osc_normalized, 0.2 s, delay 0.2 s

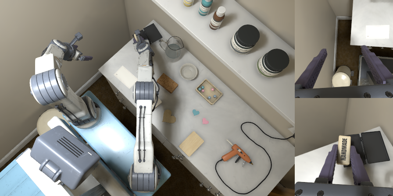R 760 361 83, 30 61 -74, 89 -45 0, 27. L 467 423 277, 37 13 -92, 15 -99 -8, 80. Camera 355 -146 1414, 15 17 -97, 71 -70 -1

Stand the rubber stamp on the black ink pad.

[0.063, 0.007, -0.021, -0.006, 0.006, -0.076, 0.58, 0.000, 0.000, 0.000, 0.000, 0.000, 0.000, -1.00]
